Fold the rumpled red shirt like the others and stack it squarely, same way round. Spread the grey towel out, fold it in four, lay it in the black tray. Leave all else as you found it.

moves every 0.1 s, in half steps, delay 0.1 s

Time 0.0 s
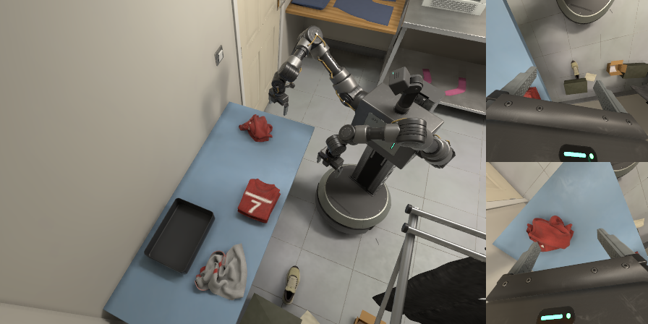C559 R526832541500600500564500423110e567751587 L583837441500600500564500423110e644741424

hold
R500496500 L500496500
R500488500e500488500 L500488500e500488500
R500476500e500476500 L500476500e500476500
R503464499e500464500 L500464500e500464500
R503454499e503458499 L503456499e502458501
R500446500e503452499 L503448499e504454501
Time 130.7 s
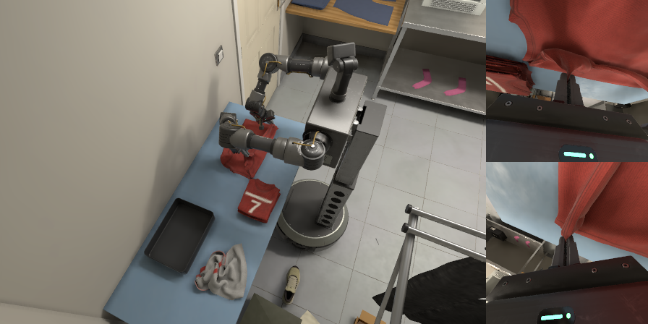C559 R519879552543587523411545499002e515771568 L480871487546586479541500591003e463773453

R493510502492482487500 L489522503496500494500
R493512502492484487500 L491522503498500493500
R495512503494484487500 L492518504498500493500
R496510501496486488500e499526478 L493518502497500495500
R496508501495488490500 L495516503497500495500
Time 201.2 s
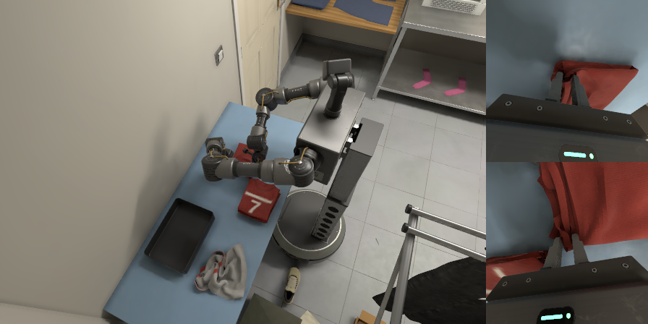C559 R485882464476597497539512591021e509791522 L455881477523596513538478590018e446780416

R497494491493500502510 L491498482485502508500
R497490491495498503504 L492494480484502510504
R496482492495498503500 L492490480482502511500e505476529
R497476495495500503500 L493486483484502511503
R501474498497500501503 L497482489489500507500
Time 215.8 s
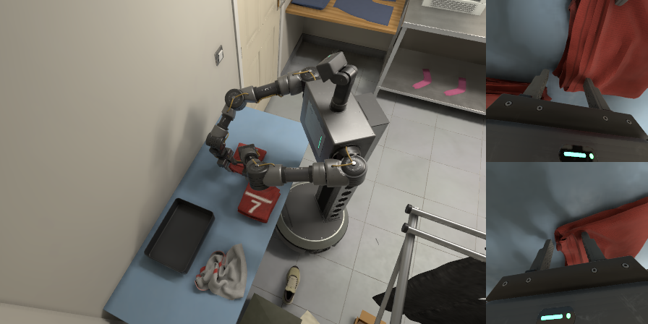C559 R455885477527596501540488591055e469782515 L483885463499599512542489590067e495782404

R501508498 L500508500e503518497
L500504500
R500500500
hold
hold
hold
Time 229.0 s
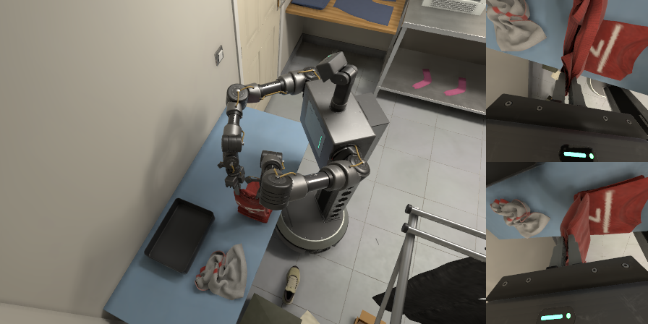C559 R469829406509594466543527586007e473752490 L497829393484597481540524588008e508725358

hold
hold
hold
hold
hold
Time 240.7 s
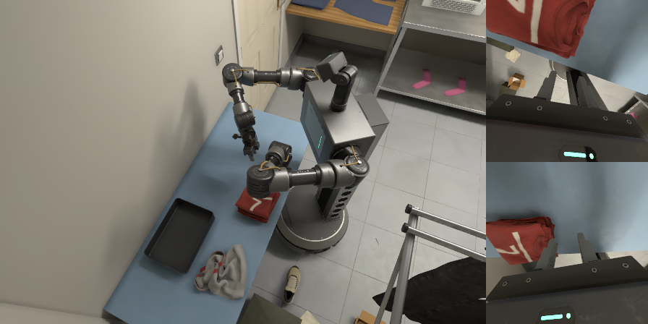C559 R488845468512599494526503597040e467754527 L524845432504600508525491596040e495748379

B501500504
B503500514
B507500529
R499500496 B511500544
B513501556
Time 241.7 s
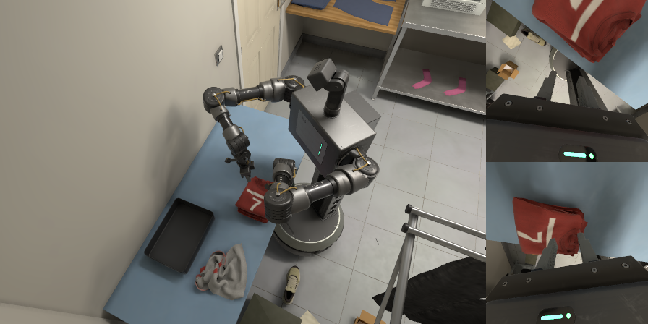C559 R482845435514599498497503600040e445754486 L526845411501600508496492600040e514748352

B513501553
B509501540
B506500526
L500498506 B503500512
R500500506
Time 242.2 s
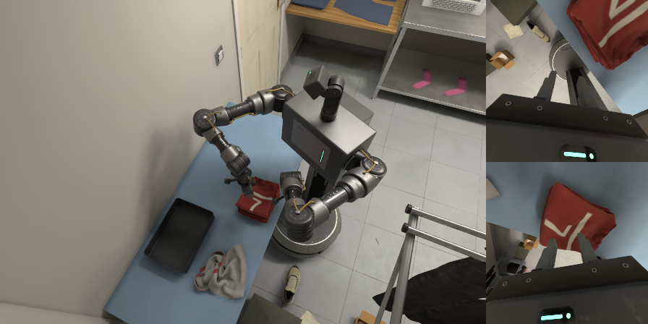C559 R483845413514599501479502598040e437754457 L531845398500600509478492597040e529748338

hold
hold
hold
hold
R498500493500504500500 L495500490499496502500
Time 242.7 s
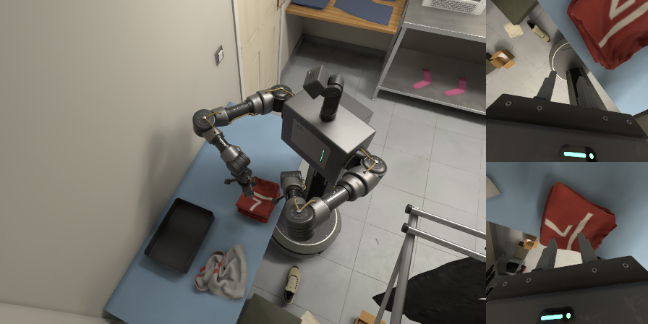C559 R483845414514599500479503598040e437754456 L531845398500600508478492597040e529748338

R496500488500508500500 L488500479499494502500
R491500482500512500500 L483500467499490502500
R491500476500516500500 L480500460497488503500
R490500472498518499500 L477502455497486503500
R489502469498520499500 L472502451497486503500
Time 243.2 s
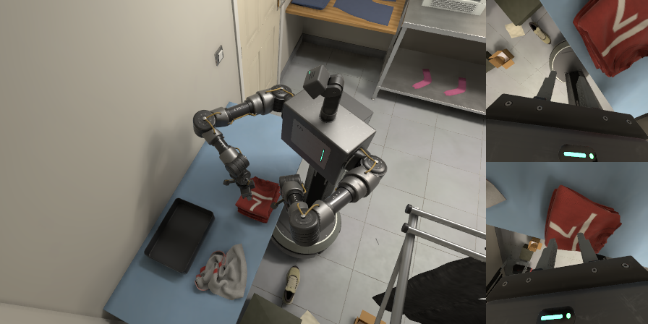C559 R481845410514599499487503599040e437754456 L528845392498600507472492596040e533747333

R487502468497522501500 L471504446496484505500
R486502466497524501500 L467504441496480505500
R485504461498526499500 L464506436496480505500
R486506460498528499500 L463506433496478505500e533498471
R486506460500530500500 L462506431496478507500e532498473
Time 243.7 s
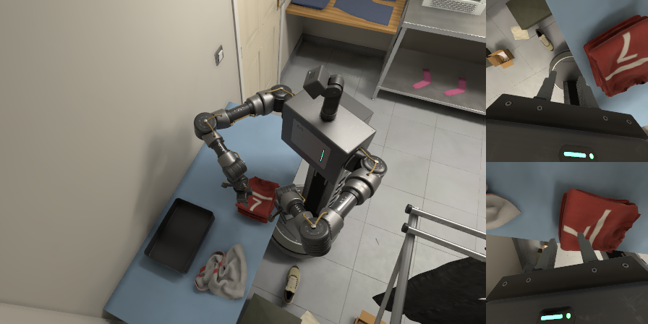C559 R478846402513599495507504600040e438756453 L520846378493600504458494590040e542748325

R484506459497532501500 L458508429496476507500e532502473
R485506457497532501500 L456510429496476507500e526508479
R485508455497532501500 L455512426496476507500
R486508453498532499500 L453512425495476509500
R485510455498534499500 L454514428495474509497
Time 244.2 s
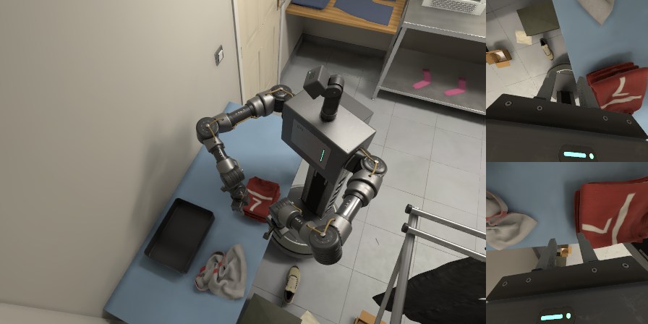C559 R474847391511599491533505594040e441759448 L509848360488599498440494580040e549749319

R485512455497534501500 L452514429494474506500
R485514455497534501500 L452514429494474506500
R487514458497534501500 L451516431496474507500
R489514458497534501500 L451518433495474509500e496516501
R490518459498534499500 L452522434496476507500e490518505
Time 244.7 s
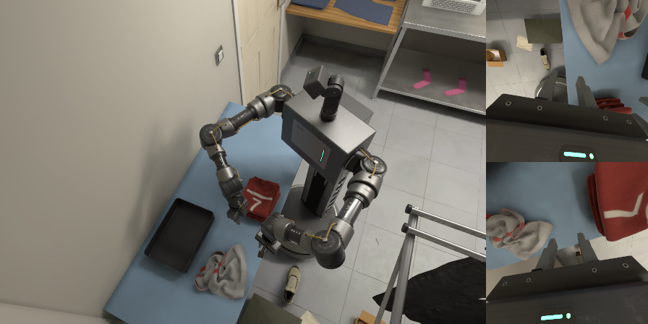C559 R471851379507599486560507580040e444763442 L497852342483598491424493565037e551753316

R490524459498532499500 L454526436494478506500e487520508
R490532461497532501500 L454532441494478506500
R489536463497530501500 L453536444496480507500
R493540464497530501500 L457538446496480507500
R492542466497528501500 L460538449496480507500
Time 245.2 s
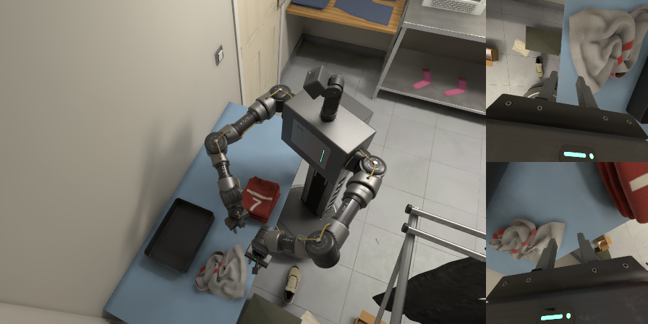C559 R468857369503599484580507560040e450769436 L485859326481597484413491549037e547760319

R496544469497528501500 L461538453496482505500
R495544471498526499500 L462540456496482505500
R494542475498524499500 L466538463496484505500
R495542477497520501500 L467536466496486505500
R498536480497518501500 L472532470496488505500
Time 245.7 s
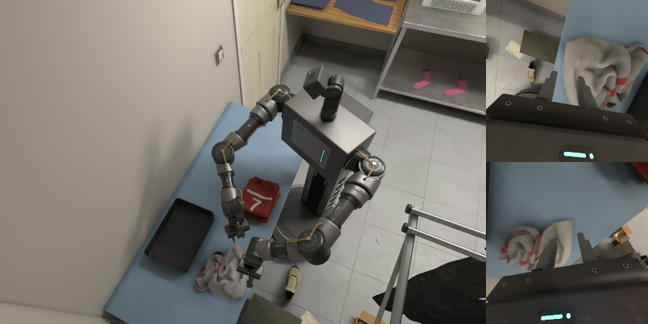C559 R466868361499598482592508539040e457778430 L475869314480595478407488534037e541770324

R500532481497516501500 L475528475497488503500
R499526485500514500500 L480522479497490503500
R497522489500512500500 L482518484497492503500
R498512493 L490512491
hold
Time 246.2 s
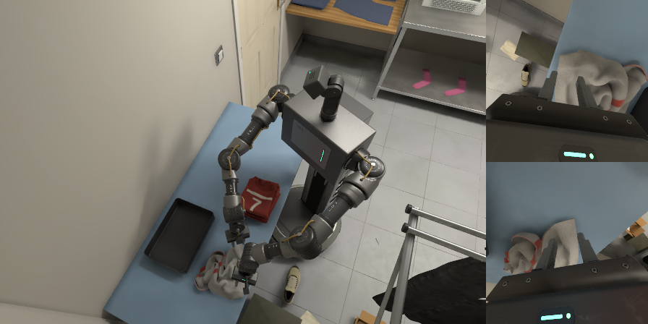C559 R466876357496598482596508526040e463784426 L469876307479594474404486526037e536779331

hold
hold
hold
R500508500 L500506500
R502516501e504504499 L501514498
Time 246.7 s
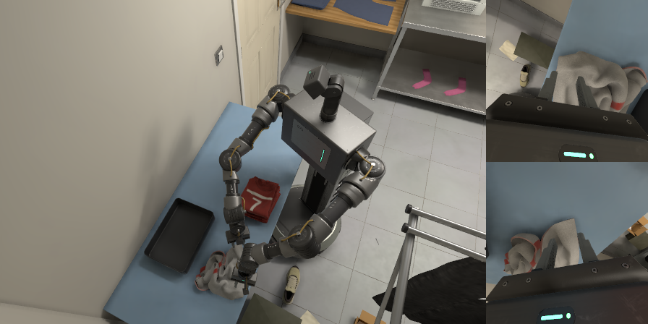C559 R466877357496598481596509525040e464785425 L469877307479594473404486525037e536779331

R504526501e509512499 L503524499
R504528501e511518499 L503530499
R506532500498502499500e511522499 L503532499
R506532500e511520499 L503530499502500501500
R504528501 L503526497
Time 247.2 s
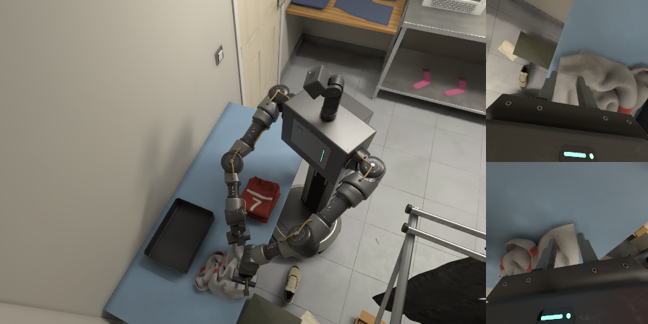C559 R467883357496598481597508525040e466789425 L469883306479594473404486525037e535784334

R504522501 L503518499500500500500
R502512501 L502510501
hold
L500500500
hold
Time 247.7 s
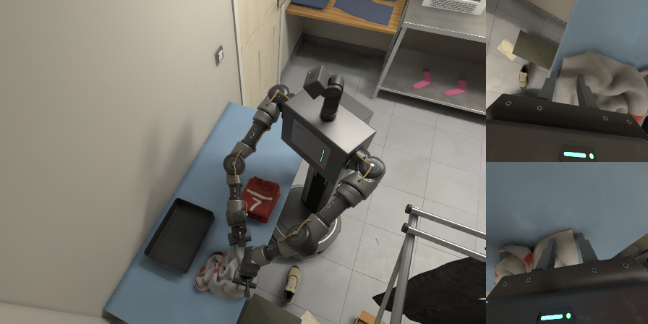C559 R467888357496598481597509524040e468791424 L470887306479594474404486525037e535787335

hold
R500500500 L500500500
R500502500 L500504500
R501504498 L500506500
R501504498 L499506502
R499504497500500500495 L499506502500500500494
R497504497 L497506501
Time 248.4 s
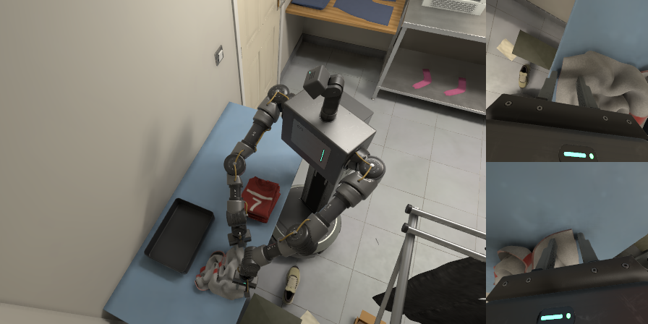C559 R467888356496598481597509524040e468792424 L470888306479594474404486525037e534788336

R497504497500500500490 L497506501500500500490
R494502498 L496506501
R494502498500500500493 L496504501500500500493
R492504497 L494506500
R495506496500500500496 L494506500500500500496
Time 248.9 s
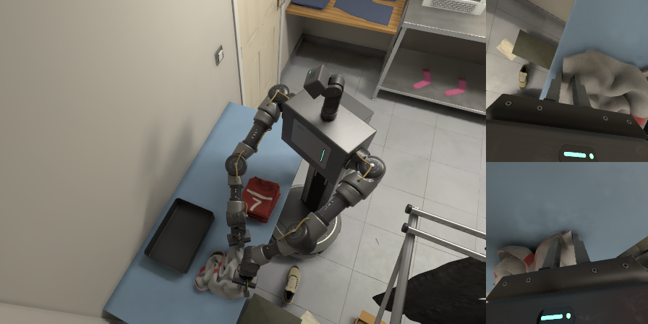C559 R466889356496598481597509524023e469792423 L469889306480594474404486525021e534789338

R494506498 L493506502
R494504498500500500494 L493504502500500500495
R492504497 L491506501
R494506498500500500497 L494506500500500500497
R494506498 L494506500
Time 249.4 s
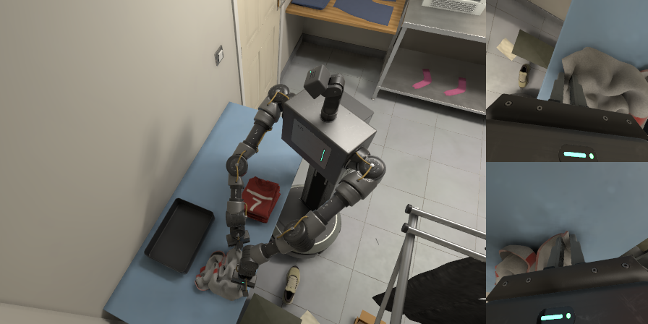C559 R465889355496598480597509524013e470792423 L468889307480594474404487525012e532790340

R494506498500500500497 L494506500500500500497
R492506497 L494506500
R494506500
R494506500 L496508501
R494506498
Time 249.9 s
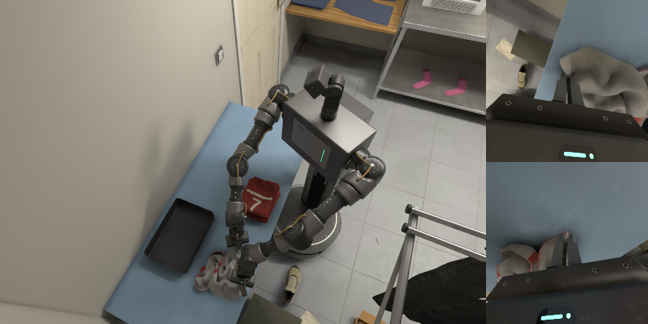C559 R464889355496598480597509524006e471793423 L467889307480594473404486525005e531791342

L497508501500500500490
hold
L500506500
hold
R498508499 L500508500
